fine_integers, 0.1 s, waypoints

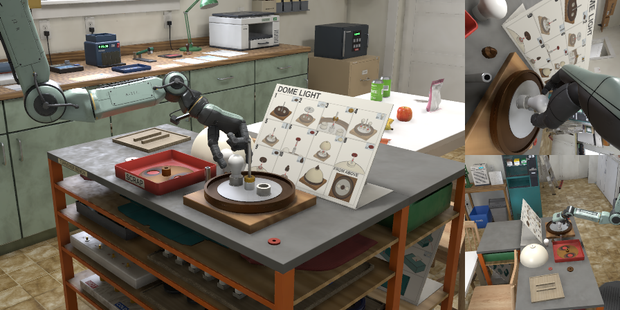R 632 -103 115, 6 -62 -79, 99 11 -1, 38, tips 19 17 149, 20 95 150, 8 53 89, -13 48 80. Base. Camera 148 -1456 606, 32 90 -31, 94 -33 -1
63196,-10347,11499,17207,19278,-6035,3753,1920,1730,14869,1960,9506,14986,823,5279,8921,-1329,4831,7995,0,0,0

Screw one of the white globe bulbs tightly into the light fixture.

63022,-10475,11624,13272,21676,-4642,3791,1935,1764,14870,1962,9428,14987,825,5276,8857,-1331,4831,8004,10,2,-3
